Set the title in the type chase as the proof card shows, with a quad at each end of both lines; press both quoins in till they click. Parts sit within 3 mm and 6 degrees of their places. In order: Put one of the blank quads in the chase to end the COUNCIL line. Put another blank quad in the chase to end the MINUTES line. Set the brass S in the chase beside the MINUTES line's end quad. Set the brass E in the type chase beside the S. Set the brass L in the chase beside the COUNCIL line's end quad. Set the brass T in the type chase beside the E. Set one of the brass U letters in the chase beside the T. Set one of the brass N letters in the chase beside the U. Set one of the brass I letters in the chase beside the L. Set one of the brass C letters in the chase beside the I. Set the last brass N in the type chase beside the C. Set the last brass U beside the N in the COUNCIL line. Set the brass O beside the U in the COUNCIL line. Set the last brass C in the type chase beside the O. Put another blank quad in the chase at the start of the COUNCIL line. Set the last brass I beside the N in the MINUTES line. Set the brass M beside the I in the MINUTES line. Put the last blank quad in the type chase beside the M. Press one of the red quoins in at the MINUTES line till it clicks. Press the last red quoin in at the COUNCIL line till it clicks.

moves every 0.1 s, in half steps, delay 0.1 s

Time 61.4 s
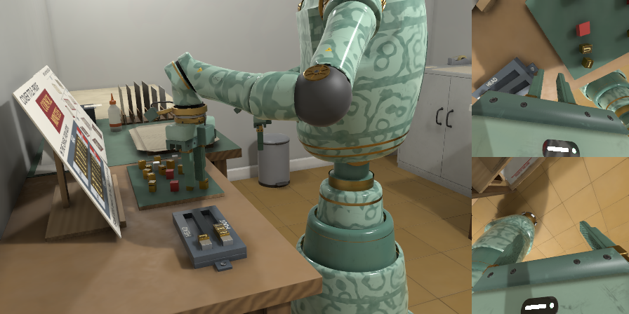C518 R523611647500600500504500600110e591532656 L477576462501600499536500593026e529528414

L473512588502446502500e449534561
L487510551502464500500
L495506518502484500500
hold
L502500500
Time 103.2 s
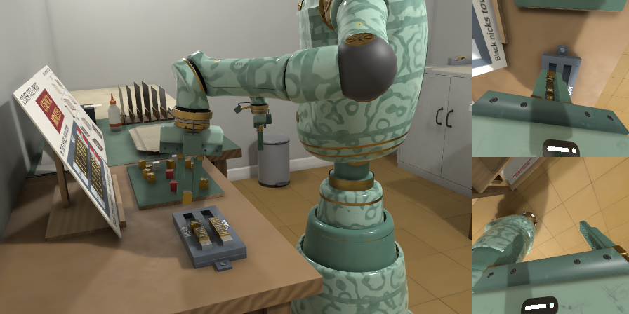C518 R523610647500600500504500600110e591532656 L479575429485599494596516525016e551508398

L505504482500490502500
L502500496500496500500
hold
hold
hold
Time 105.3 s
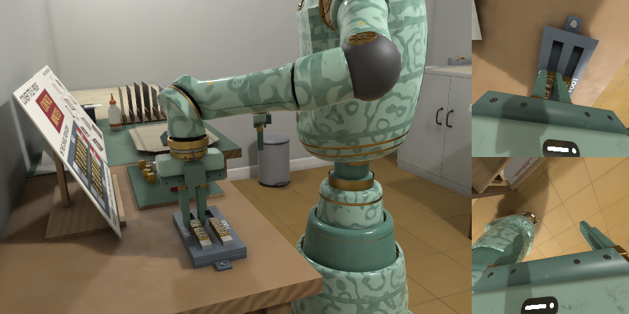C518 R523611647500600500504500600110e591532656 L481583420500600499594501533016e549514400

hold
L504502498500500498510
hold
L500500498
hold
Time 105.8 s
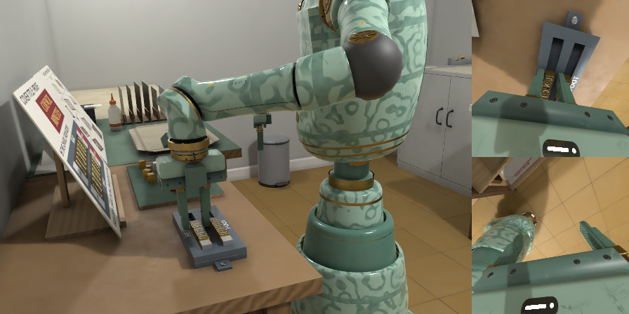C518 R523611647500600500504500600110e591532656 L482584420500600499594500533026e549514400

L500496500
L500484502
L500472504
L497470518
L496476542500502500500e488514507
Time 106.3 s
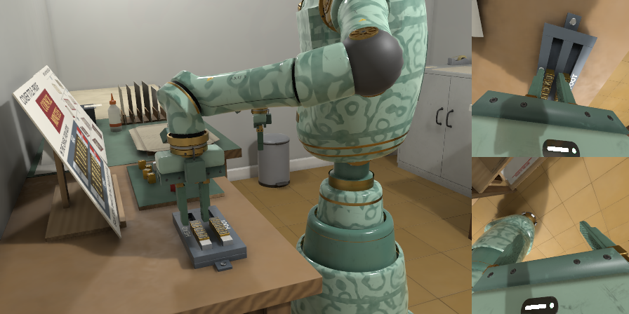C518 R523610647500600500504500600110e591532656 L482579421500600499594500533026e549512400

L490482583500504500500e471542522
L484486619500506500500
L479490639500506500500
L480494647500506500500
L480496649500506500500
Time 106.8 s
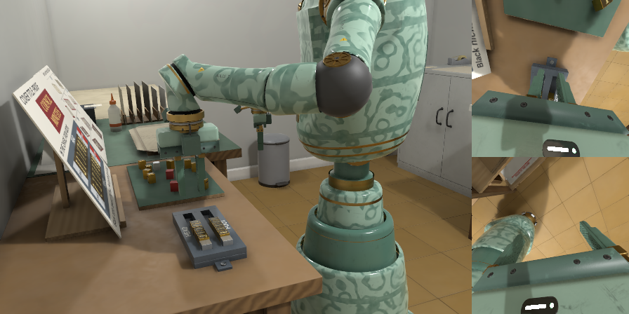C518 R523611647500600500504500600110e591532656 L477576449501600499596500529026e534525410

L480496651502506502500e414546585
L482498649502504502500e419540592
L482500651502504500500e419530602
L480504649502506500500e428522612
L482508645502506500500e440518615
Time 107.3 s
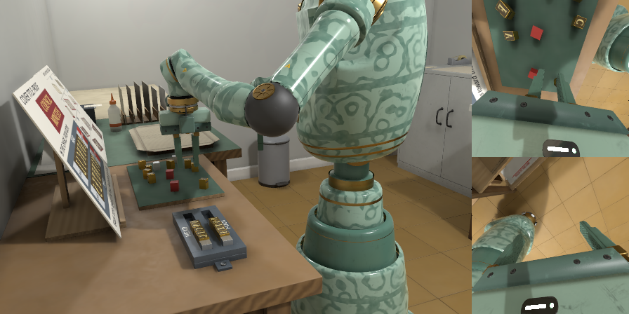C518 R523610647500600500504500600110e591532656 L471576491500600499597500524026e511535437

L486512619502504500500e461516600
L491516591502504500500e478516581
L495512552
L497506520
hold
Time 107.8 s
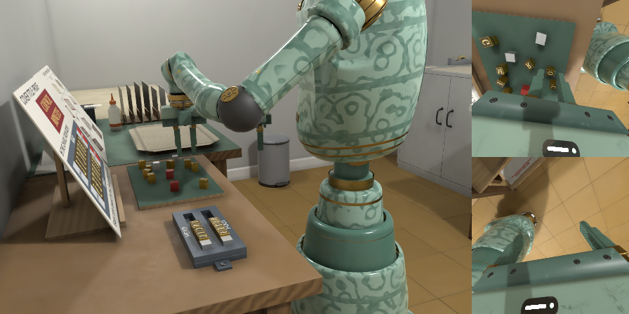C518 R523611647500600500504500600110e591532656 L468579516501600500598499520026e504537455

hold
hold
hold
hold
L502506498
L502514498
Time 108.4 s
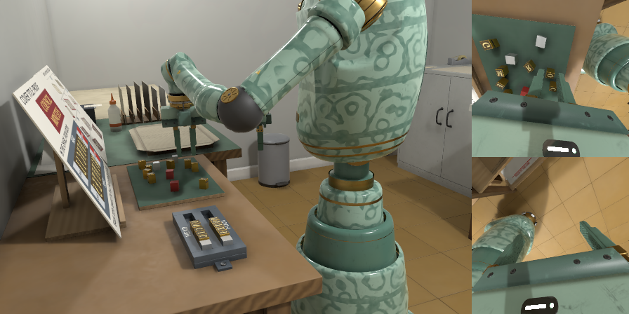C518 R523611647500600500504500600110e591532656 L468579516501600500598499520026e505538455

L502520498
L502520500
L500514500
L500506500500500502474
hold
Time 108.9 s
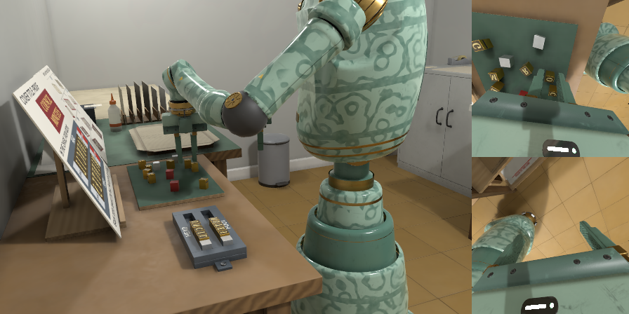C518 R523611647500600500504500600110e591532656 L468584515501600500598499520026e507540455

hold
hold
L500496498
L500482498
L500468500
L502464496
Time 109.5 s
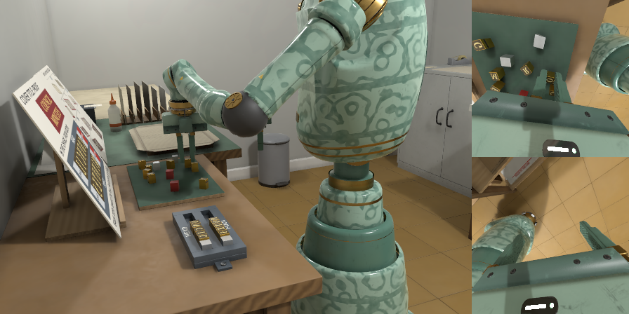C518 R523611647500600500504500600110e591532656 L468581515500600500598500520016e505538455

L503466488
L506472458498498502500
L508478427498496504500e517490437
L513486397498496504500e538494416
L516490377496496504500e553490401
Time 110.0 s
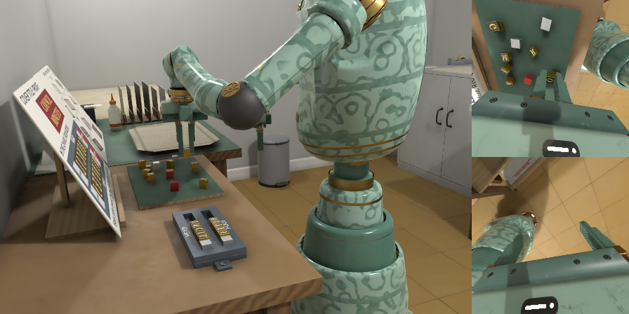C518 R523611647500600500504500600110e591532656 L470574504497600500597503522016e508534441

L517494369496494506500
L517496369498494506500
L515496369498494506500
L515498369496496506500e584472418
L517498367496496506500e586464425
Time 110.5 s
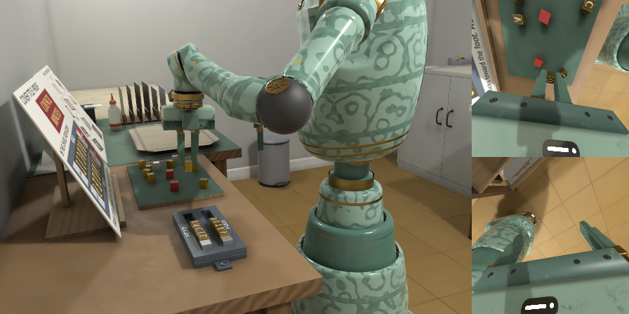C518 R523611647500600500504500600110e591532656 L474572468491600497596509527016e529528415

L517500369498494506500
L515506369498494506500
L515510373496494506500
L514514393496494506500
L510516421498496504500
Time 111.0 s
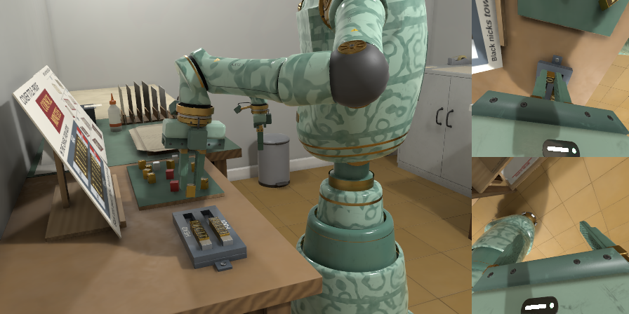C518 R523610647500600500504500600110e591532656 L479574433485599495594516531016e550510399

L506510456500498502500
L501504482
L500500496
hold
hold
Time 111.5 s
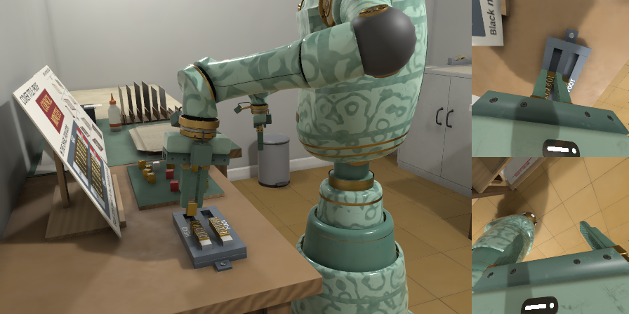C518 R523611647500600500504500600110e591532656 L480576425484599494593517532016e552506397

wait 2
L502512498
L504524496
L502524498
L502516500
L504508500
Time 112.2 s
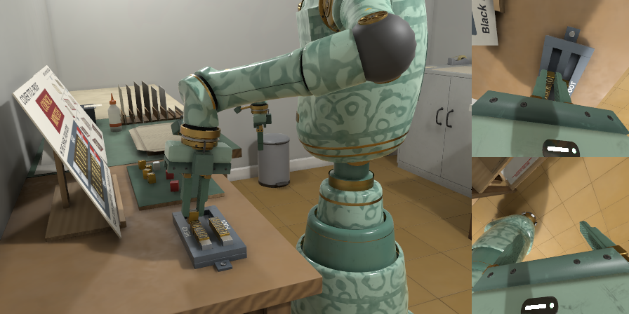C518 R523610647500600500504500600110e591532656 L480580424484599494593517532016e552508398

L506506500
L502506500503500488500
L500510498507500476500
L500512498507500478500
L500510496505500486500
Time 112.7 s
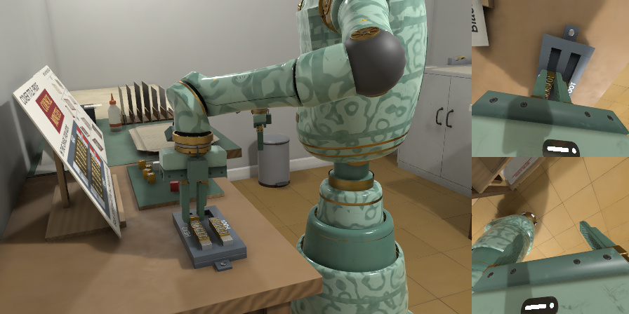C518 R523611647500600500504500600110e591532656 L480583424497600498594504533016e549514400

hold
L500500498500500498500
hold
hold
L500500500500500500510
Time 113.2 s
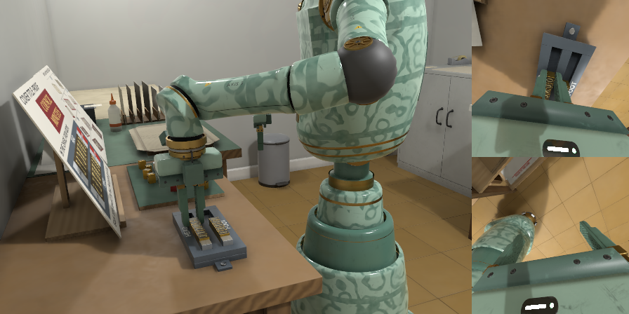C518 R523611647500600500504500600110e591532656 L480583423500600499594500533016e548516401

hold
hold
hold
L502496500
L502486500
L500474504
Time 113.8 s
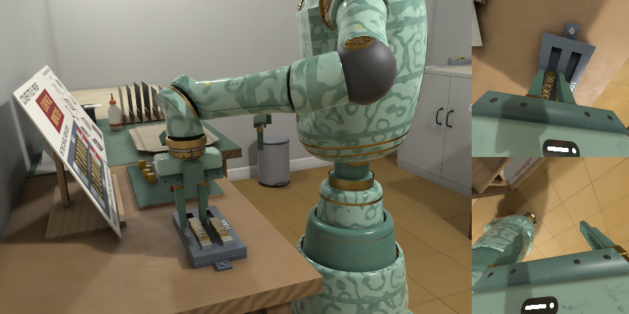C518 R523611647500600500504500600110e591532656 L480582423500600499594500533026e548515401

L499470518500502500500
L498474538
L496482572500504500500
L491488605500506500500
L491490625500506500500e446558543
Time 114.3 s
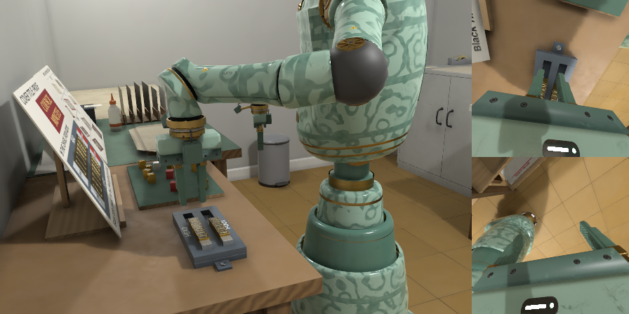C518 R523610647500600500504500600110e591532656 L479576439500600499595500530026e542519404

L491492631500506500500e437558553
L491496631502506500500e431548560
L491498633502506500500e427540568
L491498633e426534576
L491498633500504500500e426530584
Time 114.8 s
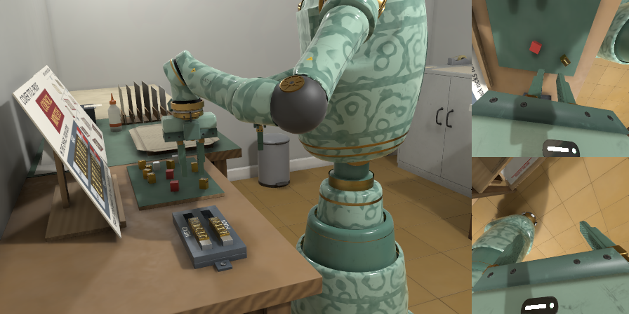C518 R523610647500600500504500600110e591532656 L476575475500600500597500525026e523531421

L491504633500506500500e433526592
L491510627502506500500e443524595
L494512606502506500500e460522584
L496514580
L498510546502502502500
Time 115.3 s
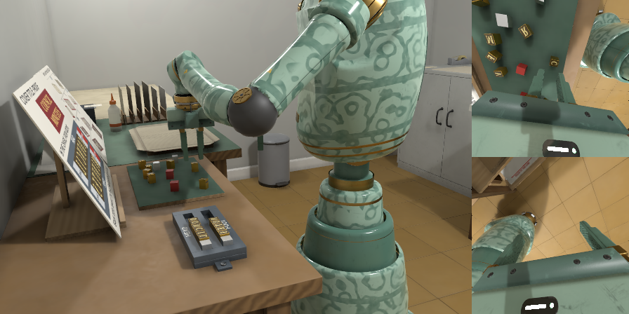C518 R523611647500600500504500600110e591532656 L474578505501600499598499520026e508537444

L499504518
hold
hold
hold
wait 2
L500506500
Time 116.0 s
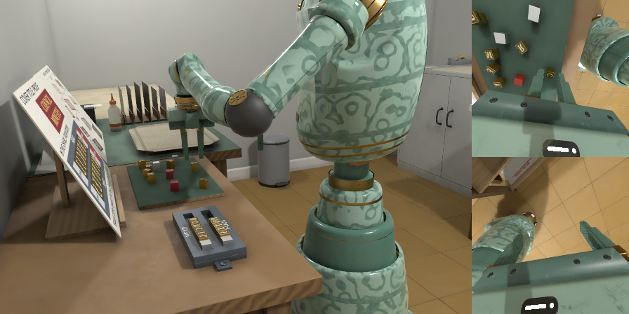C518 R523611647500600500504500600110e591532656 L473579508500600500598500520026e508538446

L500514500
L502520500
L502520500498500500500
L500512500
L500506500500500500474
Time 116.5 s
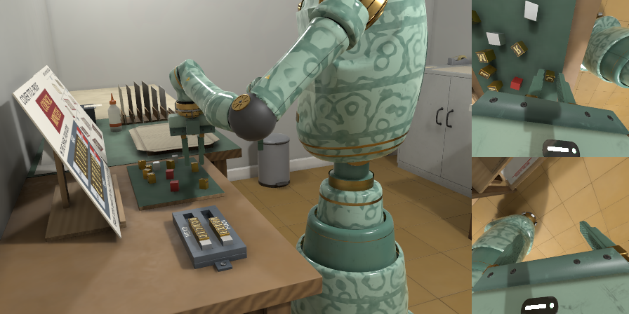C518 R523611647500600500504500600110e591532656 L473583508500600499598500520026e510540447

hold
hold
L500500500
L500498500
L500482500
L500466500
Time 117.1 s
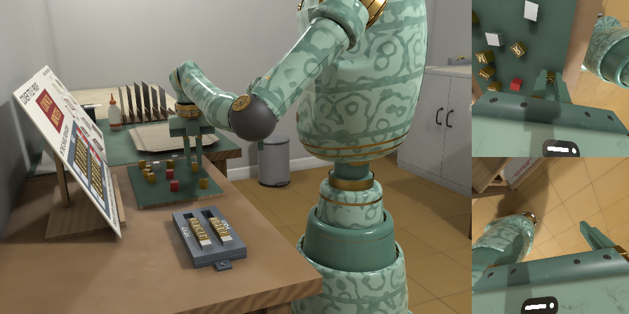C518 R523611647500600500504500600110e591532656 L473582508500600500598500520016e509539447

L502462496
L501466486
L502474456500498502500e508486462
L504480424498494506500e527488437
L508486391498494506500e548486413
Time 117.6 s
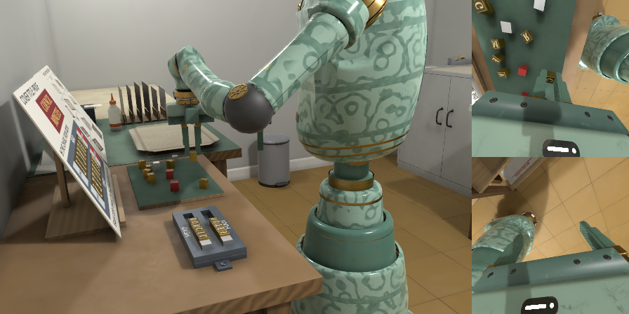C518 R523611647500600500504500600110e591532656 L474574499498600499598502522016e510534438

L509488371496494506500e563480403
L509492365496494506500e575476404
L509496361496494508500e583470410
L509498361496494508500e588464415
L509498361496494508500e588452423
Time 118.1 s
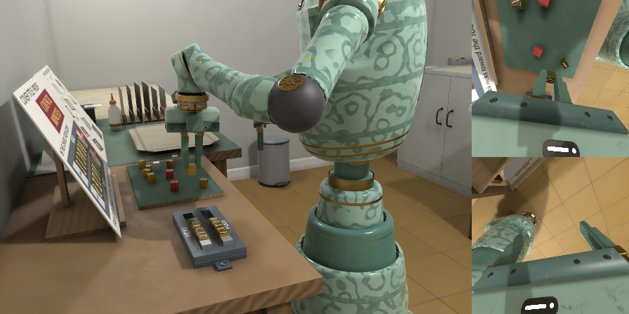C518 R523611647500600500504500600110e591532656 L477572462491600497596510527016e531527412

L507504363498494508500
L507510369498494508500
L506514390498494506500
L504514418498496506500
L501510452498498504500
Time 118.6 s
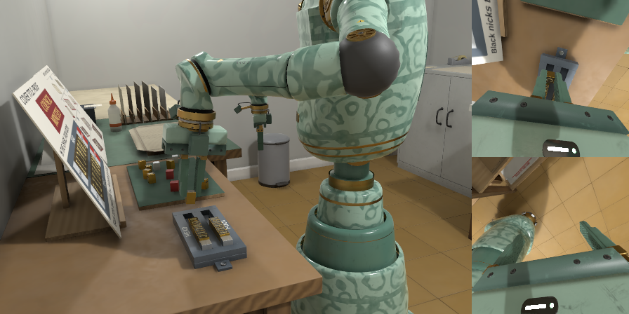C518 R523610647500600500504500600110e591532656 L478575430484599495593517532016e550510399

L501504480498498502500
L502500496
hold
hold
hold
hold
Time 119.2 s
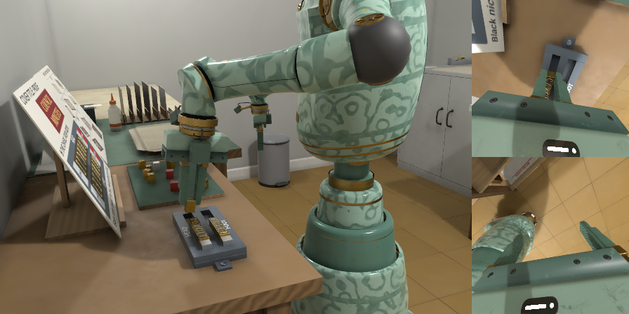C518 R523611647500600500504500600110e591532656 L479575428483598494593518532016e551508398

L502514498500500498500
L504526496498500498500
L502524496
L502516498
L506510502
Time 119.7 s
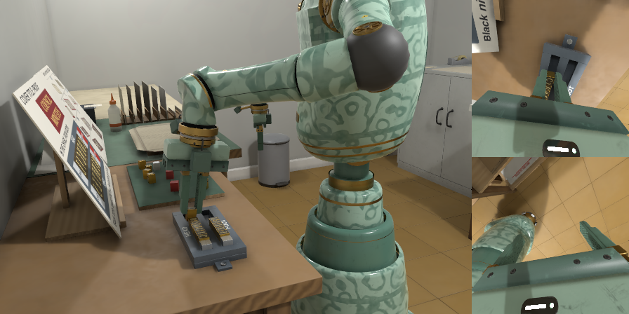C518 R523611647500600500504500600110e591532656 L479580427484599493593517532016e551511399

L506506502500500498500
L502506498503500488500
L500510498509500476500
L500512498509500476500
L500510498505500484500
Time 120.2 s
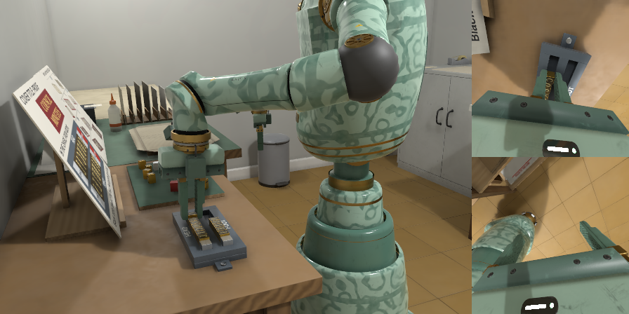C518 R523611647500600500504500600110e591532656 L479583427498600498594503533016e547516402

hold
hold
hold
L502502500500500500510
hold
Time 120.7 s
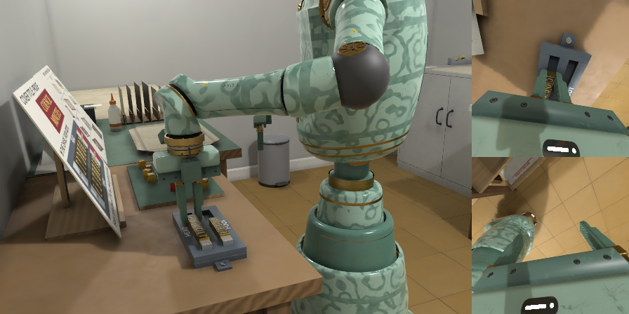C518 R523611647500600500504500600110e591532656 L479583427500600499594500533021e546517402

hold
hold
L500490500
L500478500
L496470508
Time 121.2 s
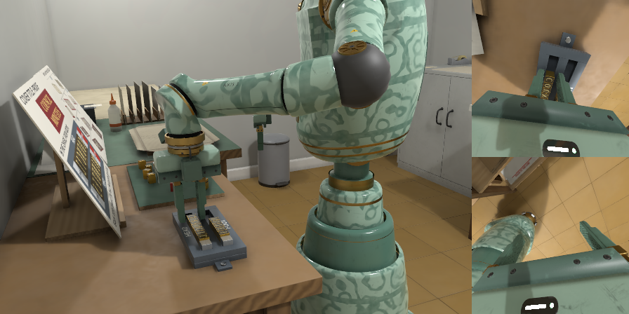C518 R523611647500600500504500600110e591532656 L479582427500600499595500533026e546516402

L491472526
L479478557
L467484594
L456490622500502500500
L453492635e412554575
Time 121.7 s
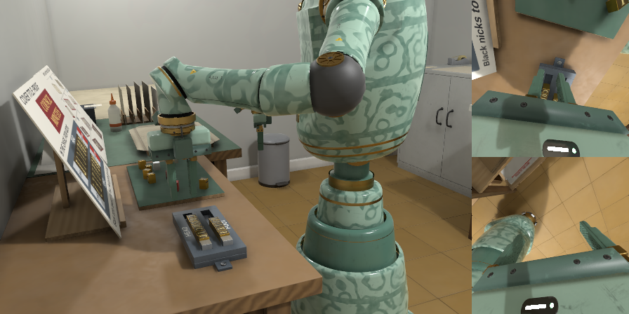C518 R523610647500600500504500600110e591532656 L472576446501600499595500532026e534524409

L451494637502502500500e410546585
L451496637e413532591
L451496639e417522598
L453498639500502502500e423516606
L453502639e432512614
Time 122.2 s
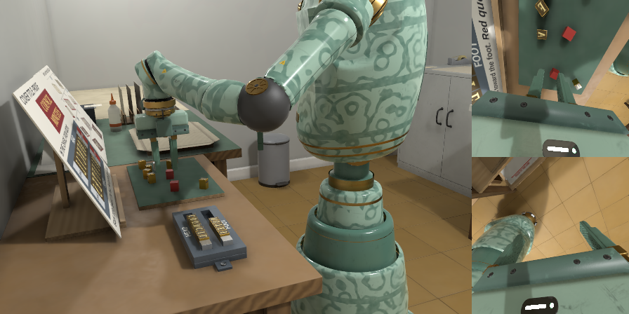C518 R523611647500600500504500600110e591532656 L458575484501600499595499531026e510532436

L453506637e442506621
L458510622e458502614
L467514600502502502500
L477514565
L490508531
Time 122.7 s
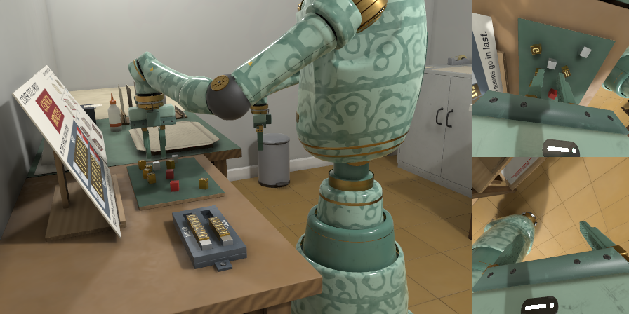C518 R523611647500600500504500600110e591532656 L448578513501600499596500529026e498532463

L496504508
hold
hold
hold
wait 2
L502508500
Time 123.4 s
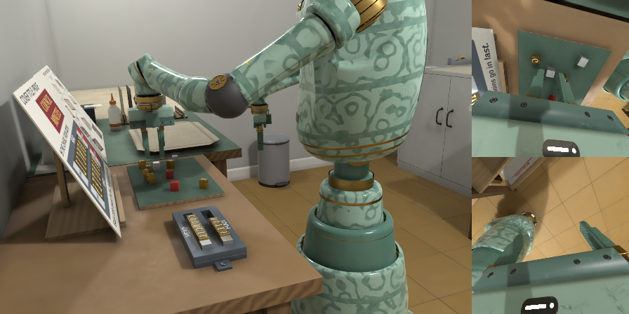C518 R523611647500600500504500600110e591532656 L447579514500600500595500530026e498532464

L502516500
L500520500
L500520500
L502514500
L500506500500500500474
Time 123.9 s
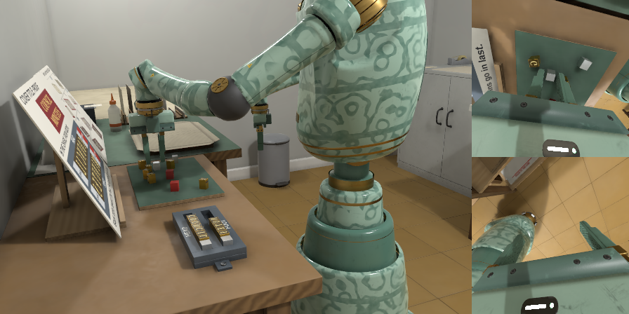C518 R523611647500600500504500600110e591532656 L447583515500600500596500530026e499534465

L500502498
hold
hold
L500498500
L500482500
